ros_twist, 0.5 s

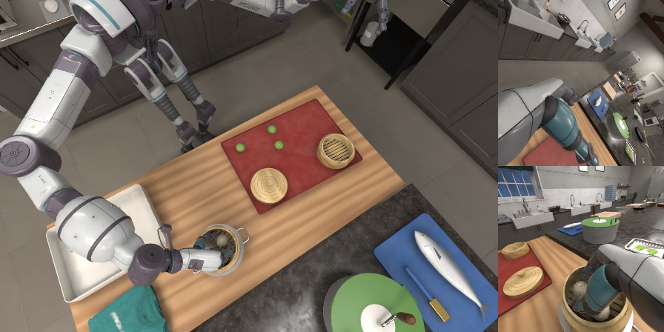R 774 -504 132, -6 58 -81, 99 16 4, 25, tips 21 27 153, 22 89 155, 8 54 91. L 752 321 430, 31 -90 -32, -87 -40 29, 119, tips 21 14 152, 30 -130 154, 6 -130 154. Base. Camera 897 -517 996, -23 31 -92, 81 59 0

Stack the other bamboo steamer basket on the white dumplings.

right_twist: {linear: {x: 0.003, y: -0.020, z: 0.064}, angular: {x: 0.00, y: 0.00, z: -0.02}}
right_gripper: {position: 0.024}
right_thumb: {thumb_x: 0.000, thumb_y: 0.000, thumb_z: 0.000}
right_index: {index_x: 0.000, index_y: 0.000, index_z: 0.000}
right_middle: {middle_x: 0.001, middle_y: -0.001, middle_z: 0.002}
left_twist: {linear: {x: 0.000, y: 0.000, z: 0.000}, angular: {x: 0.00, y: 0.00, z: 0.00}}
left_gripper: {position: 0.119}
left_thumb: {thumb_x: 0.000, thumb_y: 0.000, thumb_z: 0.000}
left_index: {index_x: 0.000, index_y: 0.000, index_z: 0.000}
left_middle: {middle_x: 0.000, middle_y: 0.000, middle_z: 0.000}
cmd_vel: {linear: {x: 0.000, y: 0.000}, angular: {z: 0.000}}
